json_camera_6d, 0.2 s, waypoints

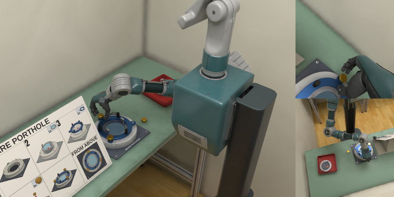R -202 71 1643, -4 80 60, -82 -37 44, 39, tips 15 20 124, 24 74 125, 6 75 125, -10 42 59, -22 40 54. Base. Camera 1112, 3 -80 -60
{"arm": {"position": [-0.202, 0.071, 1.643], "rotation": [-0.569, 0.478, -0.669, -0.821, -0.368, 0.436], "gripper": 0.039, "thumb": [0.015, 0.020, 0.124], "index": [0.024, 0.074, 0.125], "middle": [0.006, 0.075, 0.125], "ring": [-0.010, 0.042, 0.059], "little": [-0.022, 0.040, 0.054]}, "base": [0.000, 0.000, 0.000]}

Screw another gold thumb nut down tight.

{"arm": {"position": [-0.201, 0.071, 1.643], "rotation": [-0.569, 0.479, -0.668, -0.821, -0.367, 0.436], "gripper": 0.041, "thumb": [0.015, 0.019, 0.124], "index": [0.024, 0.075, 0.125], "middle": [0.006, 0.075, 0.125], "ring": [-0.010, 0.039, 0.063], "little": [-0.021, 0.040, 0.056]}, "base": [0.000, 0.000, 0.000]}
